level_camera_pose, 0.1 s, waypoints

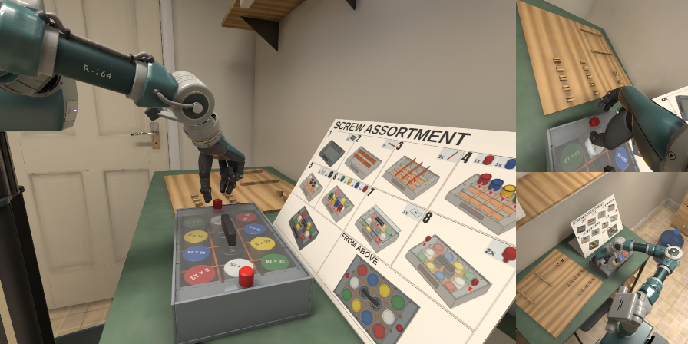R -85 180 522, -2 100 0, 44 1 90, 50, tips 15 14 124, 24 80 125, 6 80 125, -10 40 65, -22 39 60. Base. Camera 1162, 1 25 97, 100 -3 0
R479545380498600500544501590050t500500500i500500500m500500500r500500500l500500500 B500500500

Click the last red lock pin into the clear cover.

R471525378498600500544501590051
